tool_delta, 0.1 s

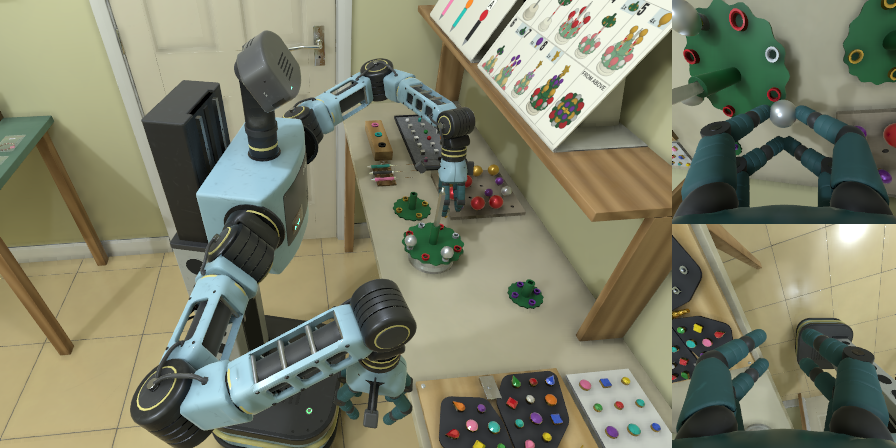R 55 662 338, -1 100 0, -99 0 16, 36, tips 19 -26 131, 19 26 131, -19 26 131, -19 -26 131. L 292 718 891, 6 97 -24, 10 23 97, 22, tips 19 18 130, 19 -20 131, -19 -5 126, -19 5 126. Base. Camera 1601, 0 65 76, 100 0 0

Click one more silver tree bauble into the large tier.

R500500500500500500501t500500500i500500500m500500500r500500500 L541480482510533478485t500473486i500542473m500523484r500477484 B500500500
